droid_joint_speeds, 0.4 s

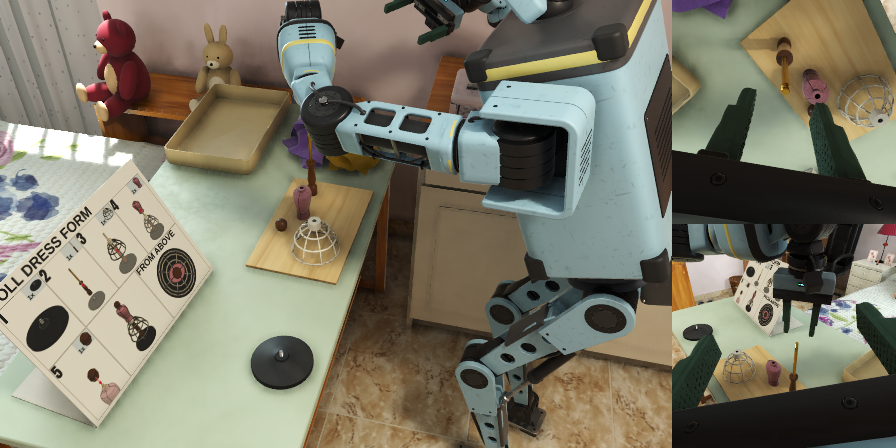R joints 40 67 -12 132 -62 29 -54, 440 -181 398, 43 90 -7, 88 -40 27, 110. L joints 105 5 -70 64 73 -103 108, 582 22 254, 0 1 -100, -80 60 1, 45. Torso joints 431. Base. Camera -107 1126 1040, 37 -66 -66, -88 -48 -2

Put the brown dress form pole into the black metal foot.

[0.00, 0.00, 0.00, 0.00, 0.00, 0.00, 0.00, 0.00, -0.03, 0.00, -0.01, -0.01, -0.02, 0.02, -0.01, 0.59, 0.000, 0.000, 0.000, 0.000]
